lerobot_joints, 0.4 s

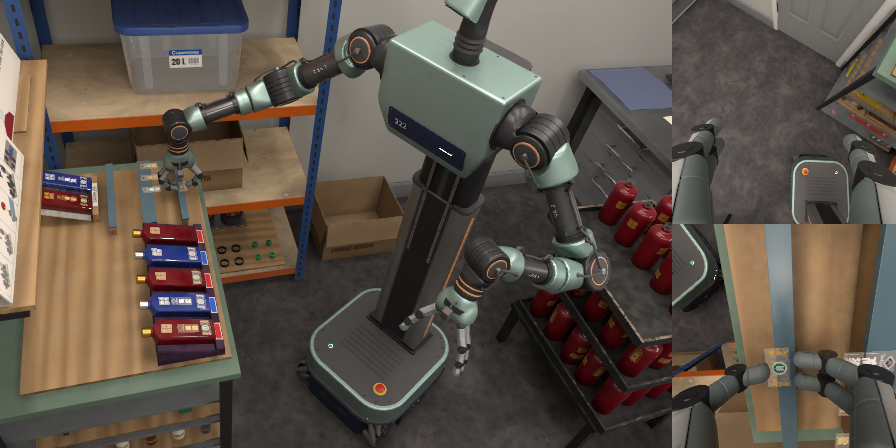R joints 9 46 56 47 -75 6, 397 -613 45, 0 0 -100, 86 -51 0, 22, tips 0 -22 129, 12 17 130, -12 17 130. L joints -10 41 137 32 -92 119, 421 311 252, 43 0 -90, 0 -100 0, 126, tips 0 75 145, 12 -74 147, -12 -74 147. Torso joints 825. Base. Camera 1190 547 1331, -58 -41 -71, -67 73 13
{"right_j1.pos": 8.6, "right_j2.pos": 46.1, "right_j3.pos": 56.2, "right_j4.pos": 47.4, "right_j5.pos": -75.1, "right_j6.pos": 6.2, "right_grip.pos": 17, "right_thumb_x.pos": 0.0, "right_thumb_y.pos": -22.0, "right_thumb_z.pos": 129.5, "right_index_x.pos": 11.5, "right_index_y.pos": 17.0, "right_index_z.pos": 130.4, "right_middle_x.pos": -11.5, "right_middle_y.pos": 17.1, "right_middle_z.pos": 130.4, "left_j1.pos": -10.3, "left_j2.pos": 40.8, "left_j3.pos": 136.8, "left_j4.pos": 32.0, "left_j5.pos": -92.4, "left_j6.pos": 118.6, "left_grip.pos": 100, "left_thumb_x.pos": 0.0, "left_thumb_y.pos": 75.1, "left_thumb_z.pos": 145.4, "left_index_x.pos": 11.5, "left_index_y.pos": -74.1, "left_index_z.pos": 146.5, "left_middle_x.pos": -11.5, "left_middle_y.pos": -74.1, "left_middle_z.pos": 146.5, "t1.pos": 825.1, "forward.pos": 0.0, "left.pos": 0.0, "turn_left.pos": 0.0}

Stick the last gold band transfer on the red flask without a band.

{"right_j1.pos": 9.4, "right_j2.pos": 45.8, "right_j3.pos": 55.5, "right_j4.pos": 46.9, "right_j5.pos": -75.7, "right_j6.pos": 5.8, "right_grip.pos": 13, "right_thumb_x.pos": 0.0, "right_thumb_y.pos": -17.9, "right_thumb_z.pos": 128.5, "right_index_x.pos": 11.5, "right_index_y.pos": 16.0, "right_index_z.pos": 129.4, "right_middle_x.pos": -11.5, "right_middle_y.pos": 16.1, "right_middle_z.pos": 129.4, "left_j1.pos": -10.1, "left_j2.pos": 40.4, "left_j3.pos": 136.6, "left_j4.pos": 31.8, "left_j5.pos": -92.7, "left_j6.pos": 118.4, "left_grip.pos": 100, "left_thumb_x.pos": 0.0, "left_thumb_y.pos": 75.2, "left_thumb_z.pos": 145.4, "left_index_x.pos": 11.5, "left_index_y.pos": -74.1, "left_index_z.pos": 146.5, "left_middle_x.pos": -11.5, "left_middle_y.pos": -74.1, "left_middle_z.pos": 146.5, "t1.pos": 825.0, "forward.pos": 0.1, "left.pos": -0.1, "turn_left.pos": 0.0}
